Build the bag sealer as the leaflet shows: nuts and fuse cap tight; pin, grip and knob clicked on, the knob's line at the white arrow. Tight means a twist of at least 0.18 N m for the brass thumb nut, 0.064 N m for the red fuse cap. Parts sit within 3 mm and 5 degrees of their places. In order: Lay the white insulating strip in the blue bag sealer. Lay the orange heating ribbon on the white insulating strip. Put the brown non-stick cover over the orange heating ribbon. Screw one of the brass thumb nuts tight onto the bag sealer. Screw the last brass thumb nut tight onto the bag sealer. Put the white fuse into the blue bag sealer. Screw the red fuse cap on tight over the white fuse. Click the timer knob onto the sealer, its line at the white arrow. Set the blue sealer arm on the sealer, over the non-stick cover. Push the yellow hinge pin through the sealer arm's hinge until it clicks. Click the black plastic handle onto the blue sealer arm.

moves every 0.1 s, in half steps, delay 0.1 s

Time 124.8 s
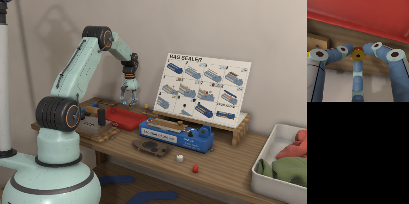C521 R470648639500600500432499574020t500483646i516509646m483510646e443547567

R554464385500446500500t500510495i487492493m513493493
R552468386498446500500
R551472384498446498500m512493494
R551474384498446498500
R553476383498446500500
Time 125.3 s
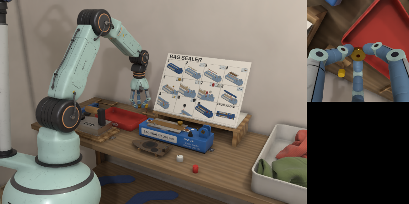C521 R484639608500600501405499532020t500483646i516509646m484510646e444529547

R555478383498448500500
R552480387498450498500
R550482394500450498500
R541492412500458500500
R529506440498472500500
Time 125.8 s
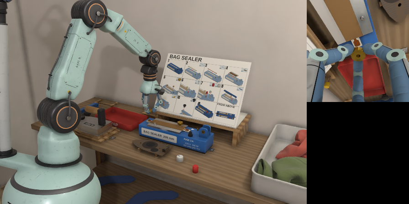C521 R498633577500600501401500483020t500483646i516509646m483510646e443521531

R516510470498486498500t500508497i489494494m510494495
R506506488498494498500t500507497i490494495m509495496
Ri491495495m508495496
hold
hold
